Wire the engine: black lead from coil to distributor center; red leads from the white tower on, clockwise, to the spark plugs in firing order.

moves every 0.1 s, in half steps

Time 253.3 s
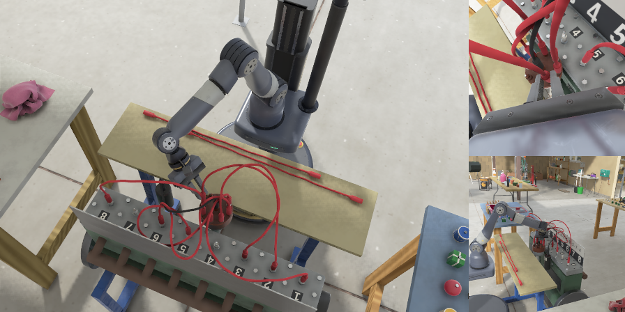C560 R487822395548577457433500426016e513745476

hold
R501498502
hold
hold
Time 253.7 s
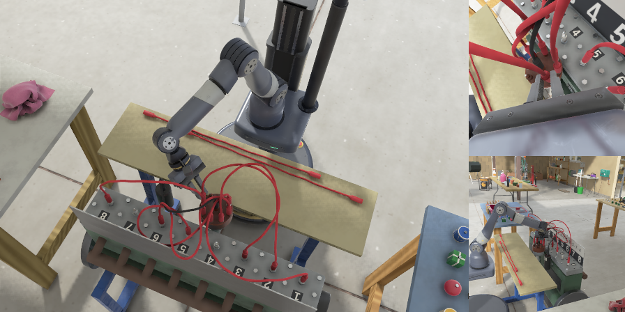C560 R487821395548577457433500426016e513745476

hold
hold
hold
hold
R501506502
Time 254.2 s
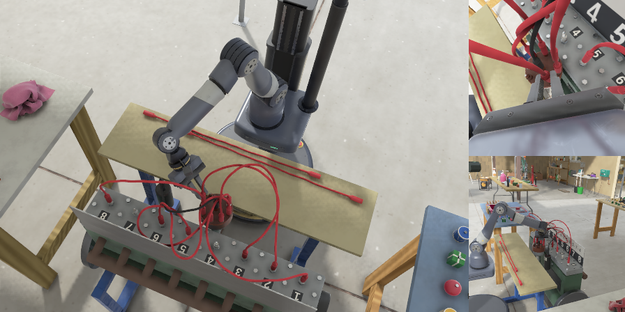C560 R487821395548577457433500426016e513745476

R501514502
R501520502
R499524503
R499526503
